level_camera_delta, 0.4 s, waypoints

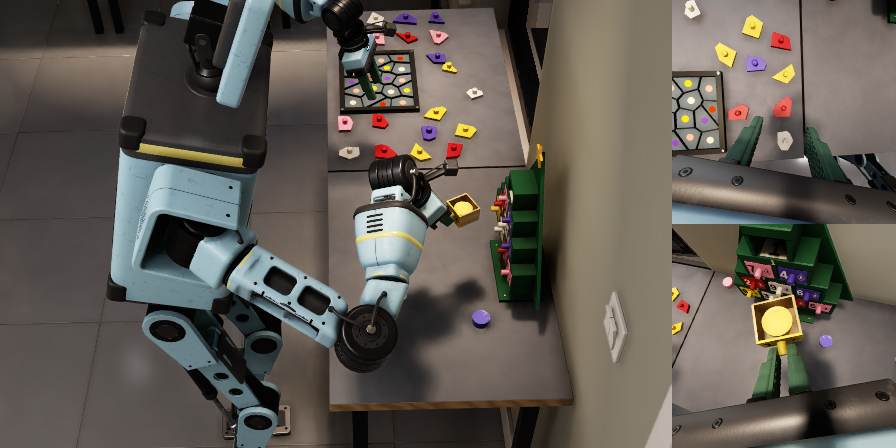R 174 1388 1281, 50 82 27, 48 0 -88, 10. L 48 1438 1741, 33 94 -8, -24 0 -97, 51. Base. Camera 1639, -2 74 67, 100 3 0

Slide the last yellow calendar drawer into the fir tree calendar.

R543501562500554500497 L500500500
